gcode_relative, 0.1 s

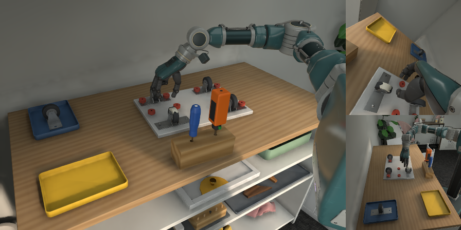R 546 -308 123, 4 -6 -100, 76 65 -1, 33, tips 15 23 125, 24 70 125, 6 71 126, -10 41 64, -22 39 57. Base. Camera 232 443 557, 30 -79 -54, -93 -37 3

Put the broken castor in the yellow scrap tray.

G91 G1 X-6.8 Y2.0 Z-0.4 A0.8 B0.6 C1.6 S32.7
M100 (little) 0.8 0.0 1.9
